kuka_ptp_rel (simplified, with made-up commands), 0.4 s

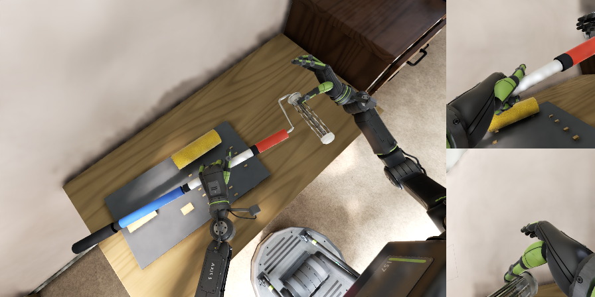R joints 23 34 1 94 123 -28 -21, 584 -262 1079, 48 88 -2, 66 -35 67, 96, tips 18 -12 122, 21 106 124, 4 106 125, -13 107 122, -28 103 103. L joints 49 41 -66 102 -19 -23 99, 593 50 921, 54 -58 -60, -69 11 -72, 0, tips 64 -96 79, 21 -33 69, 6 -31 58, -11 -30 52, -28 -42 67. Torso joints 362. Base. Camera 387 213 1668, 29 -25 -92, -66 -76 0

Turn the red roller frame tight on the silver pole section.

R: SET_thumb({thumb_x -1.1, thumb_y 0.7, thumb_z 0.0})
L: PTP_REL {A1 0.08, A2 -0.04, A3 -0.08, A4 -0.08, A5 0.15, A6 -0.05, A7 0.00}
